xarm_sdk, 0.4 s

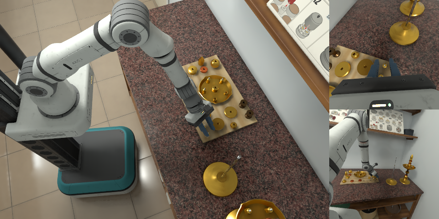R 653 -132 71, 43 -51 -75, -76 -65 0, 29. Base. Camera 456 -515 1060, 2 45 -89, 100 -8 -2
arm.set_servo_cartesian([653.2, -131.7, 71.2, 179.7, -41.4, -49.5])
arm.set_gripper_position(222)
base.move(0.0, 0.0, 0.0)

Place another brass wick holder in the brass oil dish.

arm.set_servo_cartesian([652.8, -132.7, 45.4, 179.7, -41.4, -49.5])
base.move(-0.2, 0.0, 0.0)
